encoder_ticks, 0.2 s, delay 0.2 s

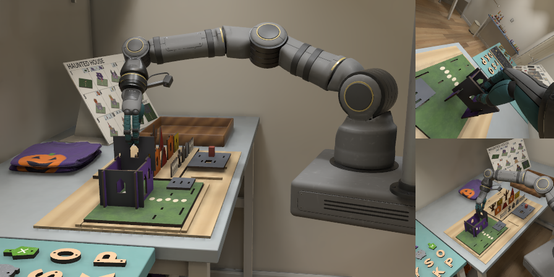R joints 13 64 58 54 -11 78 -87, 533 213 140, -1 4 -100, -36 93 3, 0, tips 13 33 105, 17 46 105, 4 45 106. Torso joints 520. Base. Camera -111 1166 415, 42 -88 -23, -90 -43 -1
2192,2775,2706,2657,1927,2936,1056,0,13,33,105,17,46,105,4,45,106,520,0,0,2048

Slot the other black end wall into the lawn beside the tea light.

2195,2787,2700,2671,1924,2915,1046,0,13,41,102,17,41,103,4,43,104,520,0,0,2048
